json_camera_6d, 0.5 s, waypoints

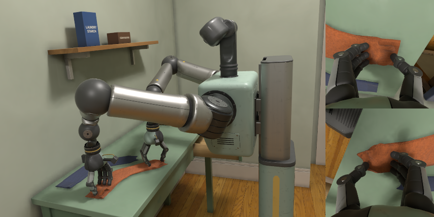R -37 239 1265, 5 97 24, -95 12 -28, 51, tips 0 -35 145, 23 33 147, 0 33 147, -23 33 147. L -248 305 1068, 10 96 27, -31 29 -90, 51, tips 0 35 145, 23 -33 147, 0 -33 146, -23 -33 147. Base. Camera 1362, -8 -97 -24
{"right": {"position": [-0.037, 0.239, 1.265], "rotation": [0.299, 0.211, -0.930, -0.953, 0.120, -0.279], "gripper": 0.051, "thumb": [0.000, -0.035, 0.145], "index": [0.023, 0.033, 0.147], "middle": [0.000, 0.033, 0.147], "ring": [-0.023, 0.033, 0.147]}, "left": {"position": [-0.248, 0.305, 1.068], "rotation": [0.945, -0.008, -0.327, -0.310, 0.293, -0.905], "gripper": 0.051, "thumb": [0.000, 0.035, 0.145], "index": [0.023, -0.033, 0.147], "middle": [0.000, -0.033, 0.146], "ring": [-0.023, -0.033, 0.147]}, "base": [0.000, 0.000, 0.000]}

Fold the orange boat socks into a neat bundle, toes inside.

{"right": {"position": [-0.039, 0.247, 1.266], "rotation": [0.300, 0.212, -0.930, -0.953, 0.119, -0.280], "gripper": 0.027, "thumb": [0.000, -0.019, 0.142], "index": [0.023, 0.024, 0.145], "middle": [0.000, 0.024, 0.146], "ring": [-0.023, 0.024, 0.146]}, "left": {"position": [-0.246, 0.312, 1.075], "rotation": [0.945, -0.007, -0.327, -0.310, 0.294, -0.904], "gripper": 0.027, "thumb": [0.000, 0.018, 0.141], "index": [0.023, -0.024, 0.145], "middle": [0.000, -0.025, 0.145], "ring": [-0.023, -0.024, 0.145]}, "base": [0.000, 0.000, 0.000]}
